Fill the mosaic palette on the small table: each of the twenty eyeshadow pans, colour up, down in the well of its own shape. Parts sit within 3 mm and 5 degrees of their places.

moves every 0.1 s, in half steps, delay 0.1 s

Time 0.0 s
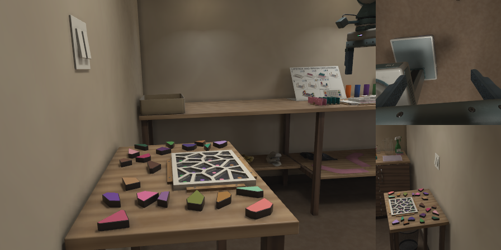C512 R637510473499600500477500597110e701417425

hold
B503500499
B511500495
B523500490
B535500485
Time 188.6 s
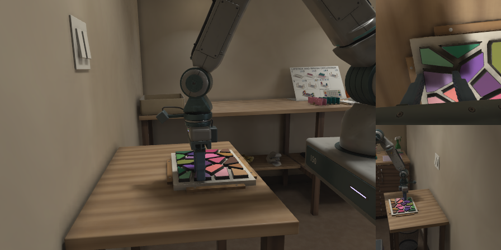C512 R505567420500600500493500600048e551435411

R500494504
R500484504
R500470504
R503452503500502500493
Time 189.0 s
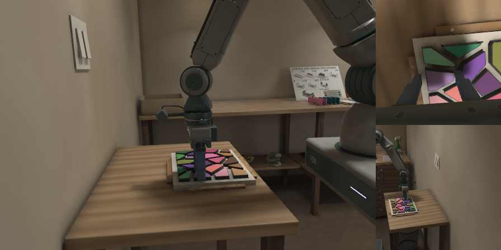C512 R505566420500600500493500600057e552434411

R515442499
R531438497
R546438497
R559438497
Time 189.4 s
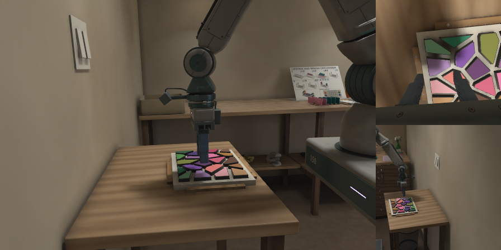C512 R508555420499600500494500600050e562427411

R555446496
R539462498
R520480499
R507492498
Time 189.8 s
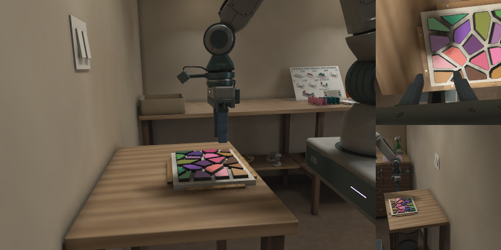C512 R519543419499600500494500600050e578420411

hold
R500500500
hold
hold
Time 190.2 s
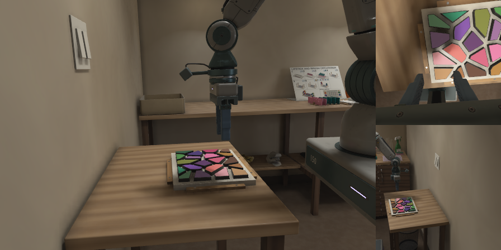C512 R520542419500600500493500600050e579420411

hold
hold
hold
hold
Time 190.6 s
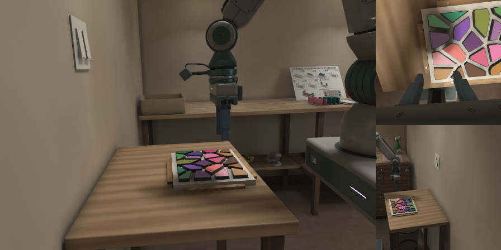C512 R520542419500600500494500600050e579420411

hold
hold
hold
hold
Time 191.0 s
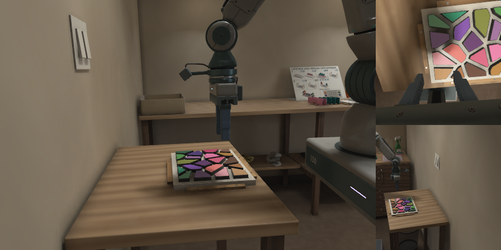C512 R520542419500600500493500600050e579420411

done
